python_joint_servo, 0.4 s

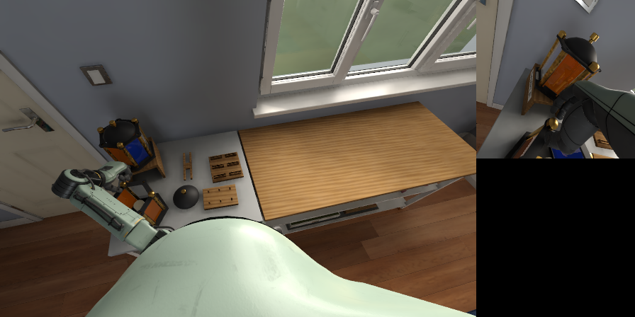R joints -49 29 82 -33 -92 58, 573 406 927, 0 0 -100, 96 -28 0, 38, tips 18 25 148, 31 84 149, 7 82 150, -13 50 73. Torso joints 698. Base. Camera 101 -13 1667, 56 -10 -82, -18 -98 0
arm.servo_j([-0.852, 0.498, 1.428, -0.577, -1.612, 1.020])
arm.gripper.move(0.038)
arm.move_thumb(0.018, 0.025, 0.148)
arm.move_index(0.031, 0.084, 0.149)
arm.move_middle(0.007, 0.082, 0.150)
arm.move_ring(-0.013, 0.050, 0.073)
torso.move(0.698)
base.move(0.000, 0.000, 0.000)

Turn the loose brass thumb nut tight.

arm.servo_j([-0.852, 0.499, 1.427, -0.577, -1.611, 1.020])
arm.move_thumb(0.020, 0.026, 0.150)
arm.move_index(0.031, 0.084, 0.150)
arm.move_middle(0.008, 0.084, 0.150)
arm.move_ring(-0.013, 0.049, 0.079)
